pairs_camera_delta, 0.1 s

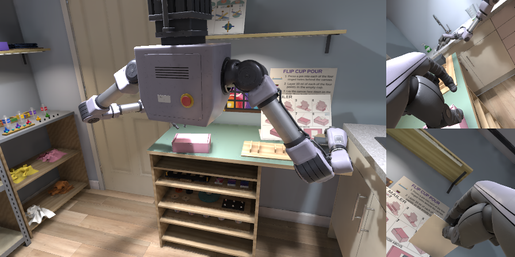R 654 29 1155, 27 -6 96, 4 -100 -7, 0, tips 15 42 123, 21 53 125, 5 52 125, -12 43 56, -28 40 51. L -64 -16 1269, 37 89 25, -90 28 35, 17, tips 15 -24 124, 22 -68 125, 5 -44 74, -11 -40 66, -27 -38 60. Base. Camera 1448, -4 -93 -36

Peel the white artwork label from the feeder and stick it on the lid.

R: position x=-1 y=+0 z=+0 thumb thumb_x=+2 thumb_y=+14 thumb_z=-6 index index_x=-1 index_y=-9 index_z=-3 middle middle_x=+0 middle_y=-7 middle_z=-4 ring ring_x=+0 ring_y=+0 ring_z=+0 little little_x=+0 little_y=+0 little_z=+0 | L: position x=-1 y=+0 z=+0 grip=+1 thumb thumb_x=+0 thumb_y=+0 thumb_z=+0 index index_x=+0 index_y=+0 index_z=+0 middle middle_x=+0 middle_y=+0 middle_z=+0 ring ring_x=+0 ring_y=-1 ring_z=+0 little little_x=+0 little_y=+0 little_z=+0 | base forward=-7 left=+31 turn_left=+0.5
